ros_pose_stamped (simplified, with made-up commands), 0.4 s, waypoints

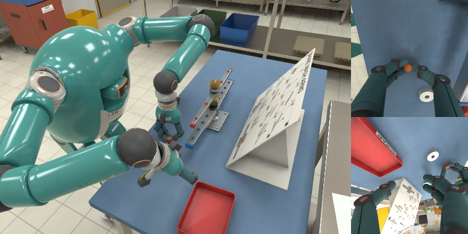R 538 -229 129, 14 55 -82, -91 39 11, 57, tips 0 -38 145, 12 36 146, -12 36 146. L 404 -56 23, 1 0 -100, 100 -3 1, 8, tips 0 13 146, 12 -9 146, -12 -15 147. Base. Camera 716 -601 663, -35 67 -66, 90 44 -4
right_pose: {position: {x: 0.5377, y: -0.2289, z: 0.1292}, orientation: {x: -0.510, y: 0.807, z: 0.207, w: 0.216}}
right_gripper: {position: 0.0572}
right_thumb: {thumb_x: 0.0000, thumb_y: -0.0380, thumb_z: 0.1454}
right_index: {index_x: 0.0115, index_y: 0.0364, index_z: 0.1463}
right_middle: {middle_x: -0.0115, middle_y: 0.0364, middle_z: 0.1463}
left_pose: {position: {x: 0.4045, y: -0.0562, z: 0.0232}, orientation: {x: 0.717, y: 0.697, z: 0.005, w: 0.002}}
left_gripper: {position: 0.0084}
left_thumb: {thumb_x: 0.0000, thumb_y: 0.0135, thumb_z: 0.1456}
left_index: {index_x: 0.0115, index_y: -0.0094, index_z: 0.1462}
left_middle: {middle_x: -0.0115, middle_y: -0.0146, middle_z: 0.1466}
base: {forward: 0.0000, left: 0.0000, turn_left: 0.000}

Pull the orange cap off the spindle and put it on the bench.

right_pose: {position: {x: 0.5375, y: -0.2290, z: 0.1297}, orientation: {x: -0.510, y: 0.806, z: 0.207, w: 0.216}}
right_gripper: {position: 0.0578}
right_thumb: {thumb_x: 0.0000, thumb_y: -0.0383, thumb_z: 0.1454}
right_index: {index_x: 0.0115, index_y: 0.0367, index_z: 0.1463}
right_middle: {middle_x: -0.0115, middle_y: 0.0367, middle_z: 0.1463}
left_pose: {position: {x: 0.4043, y: -0.0562, z: 0.0210}, orientation: {x: 0.718, y: 0.697, z: 0.005, w: 0.002}}
left_gripper: {position: 0.0000}
left_thumb: {thumb_x: 0.0000, thumb_y: 0.0099, thumb_z: 0.1443}
left_index: {index_x: 0.0115, index_y: -0.0092, index_z: 0.1457}
left_middle: {middle_x: -0.0115, middle_y: -0.0094, middle_z: 0.1451}
